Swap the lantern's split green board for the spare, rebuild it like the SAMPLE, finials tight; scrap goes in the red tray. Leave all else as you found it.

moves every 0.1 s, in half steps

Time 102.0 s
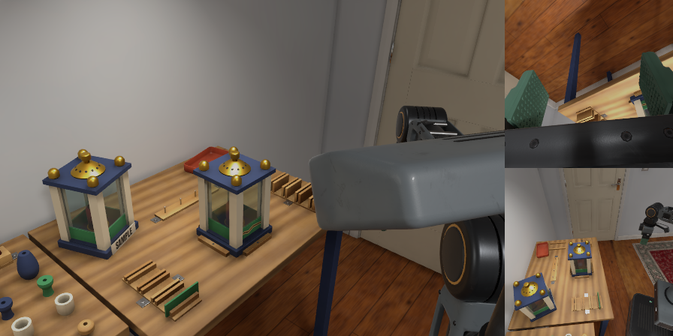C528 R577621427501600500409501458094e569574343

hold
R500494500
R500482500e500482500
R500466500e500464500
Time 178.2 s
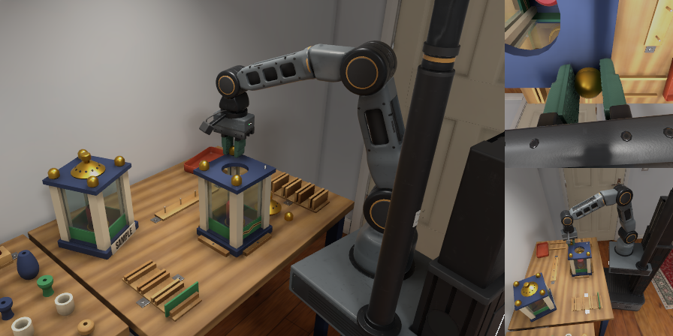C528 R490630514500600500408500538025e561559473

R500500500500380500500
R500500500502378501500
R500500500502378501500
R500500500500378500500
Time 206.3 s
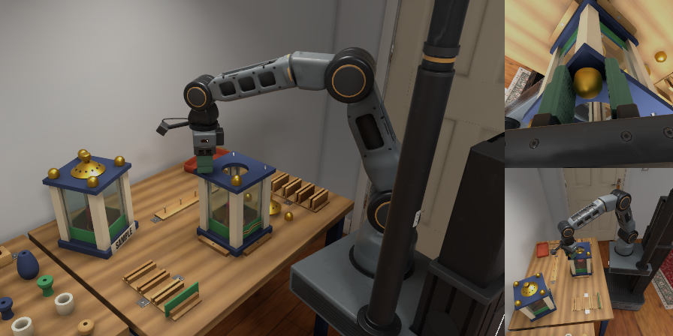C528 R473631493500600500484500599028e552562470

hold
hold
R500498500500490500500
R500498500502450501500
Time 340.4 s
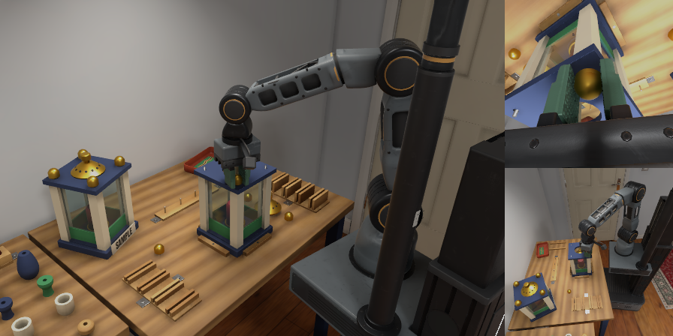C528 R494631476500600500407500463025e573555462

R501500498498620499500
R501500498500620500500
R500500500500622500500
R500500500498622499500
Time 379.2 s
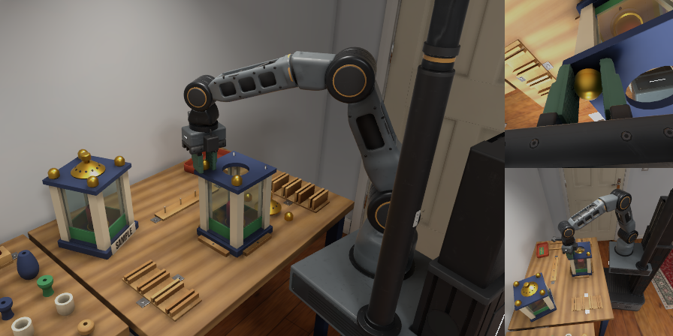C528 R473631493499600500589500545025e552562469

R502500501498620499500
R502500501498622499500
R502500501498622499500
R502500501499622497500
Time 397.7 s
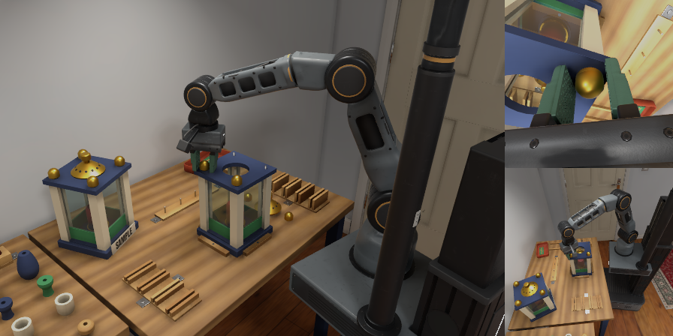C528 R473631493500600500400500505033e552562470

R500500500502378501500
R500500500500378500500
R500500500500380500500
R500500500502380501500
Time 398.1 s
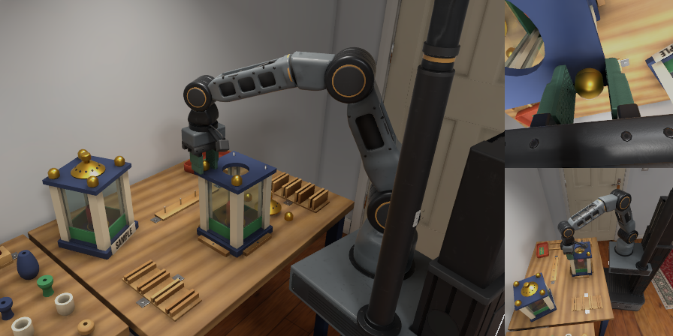C528 R473631493500600500434500425033e552562469

R500498500502378501500
R500500500500378500500
R500500500500380500500
R502500501502380501500
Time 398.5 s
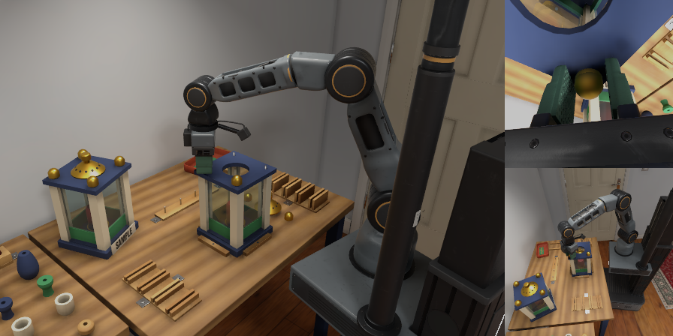C528 R473631493500600500517500401033e552562469

R500500500502378501500
R500500500500378500500
R500500500500380500500
R500500500500380500500
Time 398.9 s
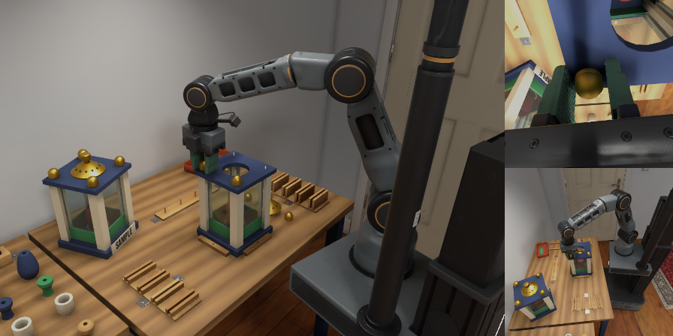C528 R473631493500600500588500452033e552562469

R500500500502378501500
R500500500501380503500
R502498501499380502500
R502498501500378500500
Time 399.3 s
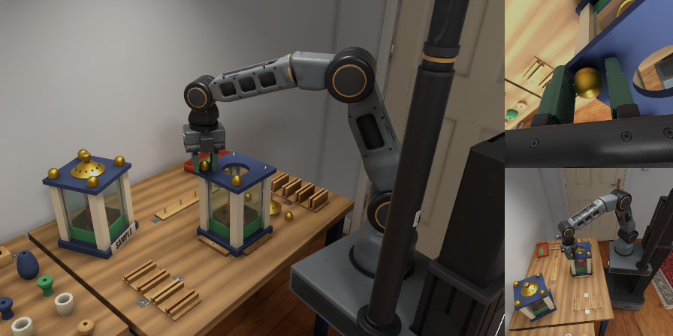C528 R473631493500600500593500538033e552562469

R500500500502378501500
R500500500502406501467
R500500500500454500500
hold
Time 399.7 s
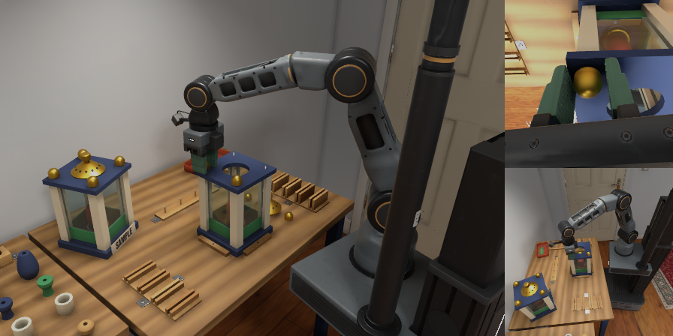C528 R473631493500600500551500586033e552562469

hold
hold
hold
R500500500500524500500
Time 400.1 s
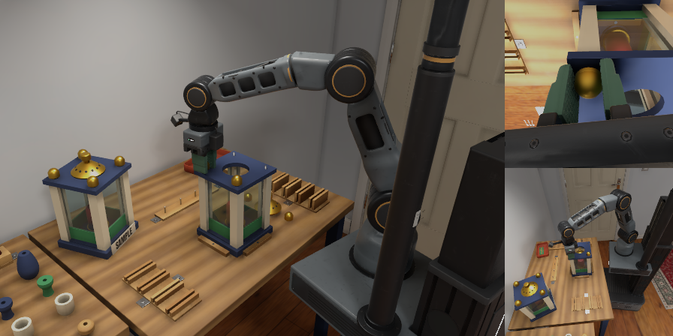C528 R473631493500600500550500586025e552562469

R500500500500568500500
R500500500500602500500
R500500500500612500500
R502500501498612499500
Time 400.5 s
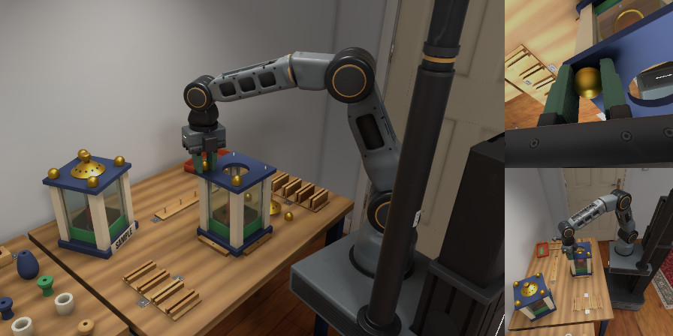C528 R473631493500600500592500539025e552562469

R502500501498612499500
R502500501498614499500
R502500501498614499500
R502500501499612497500
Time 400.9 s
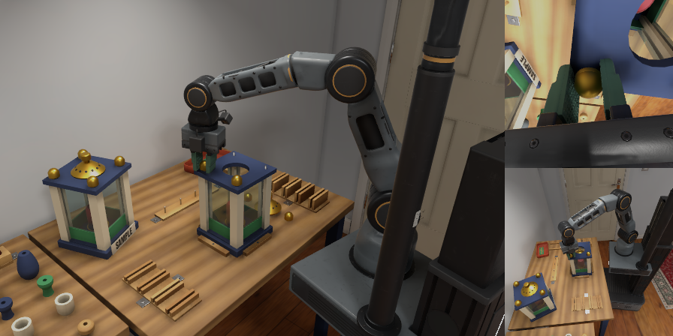C528 R473631493499600500591501458025e552562469

R502500501499612497500
R502500501498612499500
R502500501498614499500
R503500499498614499500
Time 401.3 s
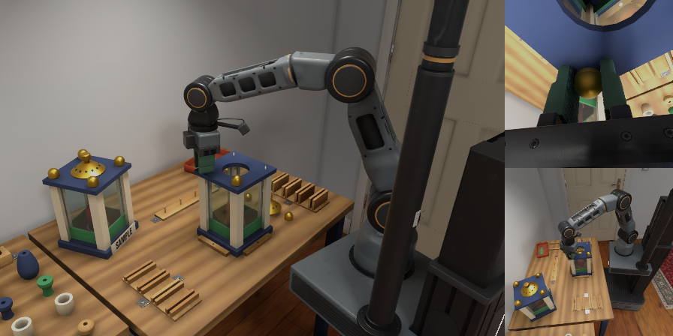C528 R473631493499600501531501405025e552562469

R503500499498614499500
R503498499498614499500
R500498500498614499500
R500500500498614499500
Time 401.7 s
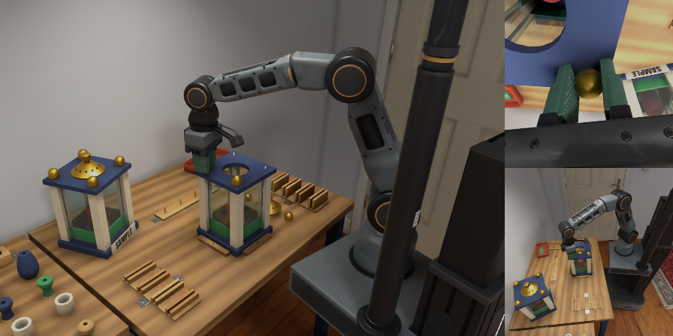C528 R473631493500600500451500413025e552562469

R500500500498616499500
R499500502500616500500
R501500503500616500500
R502500501500616500500
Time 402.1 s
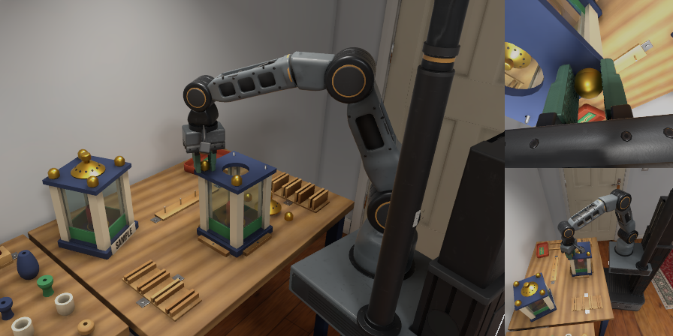C528 R473631493500600500403500478025e552562469

R502500501498614499500
R502500501498616499500
R502500501500616500500
R503500499500616500500
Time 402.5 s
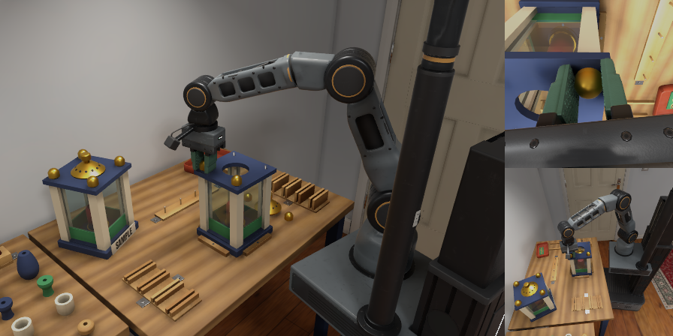C528 R473631493500600500418500557026e552562469

R501498498498614499500
R503498499498600499500
R503500499500574500500
R501500498500548500500
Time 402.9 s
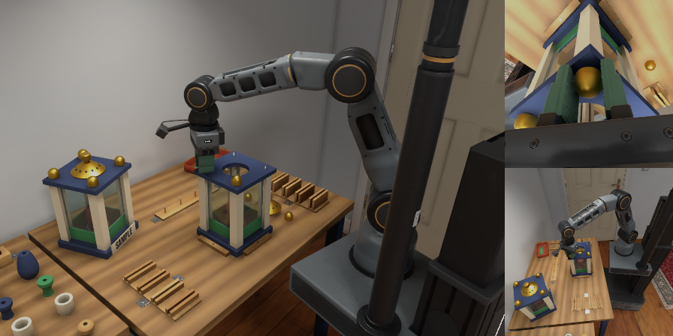C528 R473631493500600500473500596026e552562469

R500500500500530500500
R500500500500518500500
hold
hold
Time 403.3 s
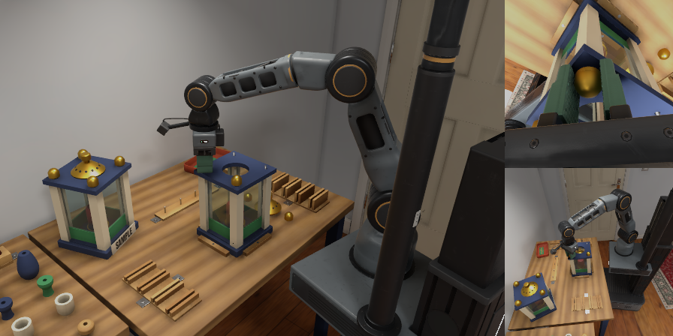C528 R473631493499600500488500599025e552561469

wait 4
R500502500
hold
hold
R500502500498510499500
R500502500498518499500
R500502500500514500500
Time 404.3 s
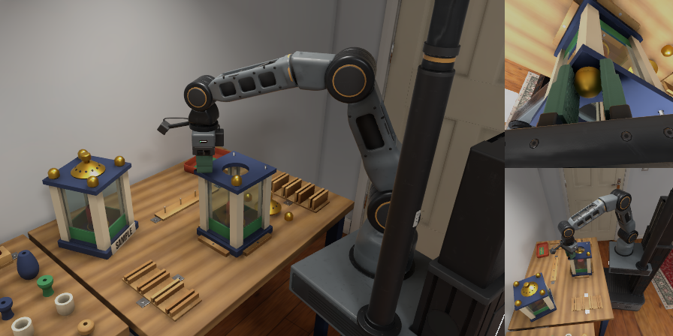C528 R473631493500600500494500600024e552562469

hold
hold
R500502500500502500512
hold
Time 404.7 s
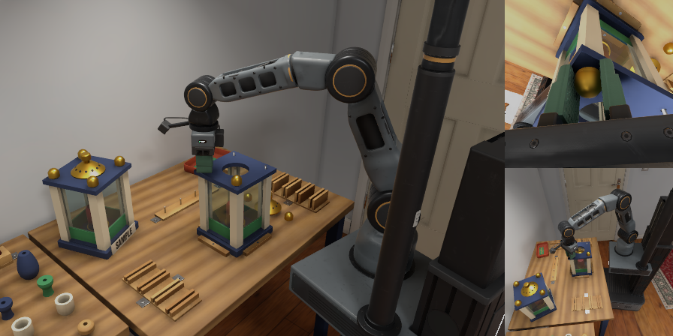C528 R473631493500600500496500600025e552562469

hold
R500500500
R500494500500498500500
R502464501500492500500
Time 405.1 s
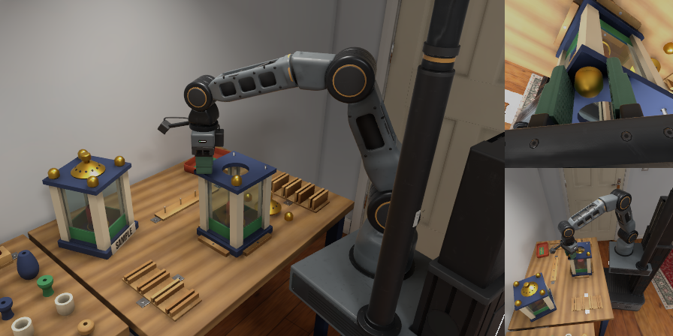C528 R473630493500600500495500600036e552562469

R506434509500478500506
R527418536500444500500
R544422564500408500500
R559436586502392501500
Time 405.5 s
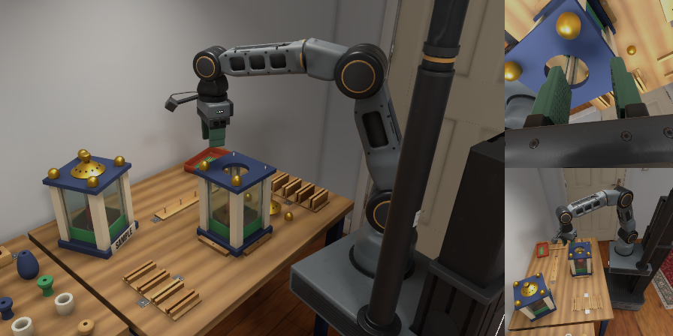C528 R480614502500600500449500586042e557560470

R567460596502388501500
R570498598500386500500
R567534596501386498500
R557568582503386499500
